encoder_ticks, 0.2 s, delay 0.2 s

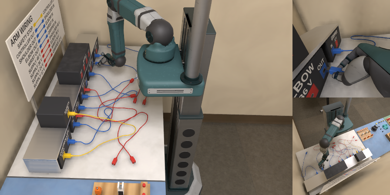R joints 56 79 104 -63 65, 404 -442 831, 76 -16 -62, -21 -98 -1, 2, tips 18 35 124, 16 59 125, 7 45 62. Torso joints 797. Base. Camera 150 1010 1814, -3 -75 -66, -100 3 1
2683,2952,3229,1329,2783,2,18,35,124,16,59,125,7,45,62,797,0,0,2048

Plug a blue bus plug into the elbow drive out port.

2684,2931,3244,1348,2693,0,18,65,110,22,28,109,7,45,62,797,0,0,2048
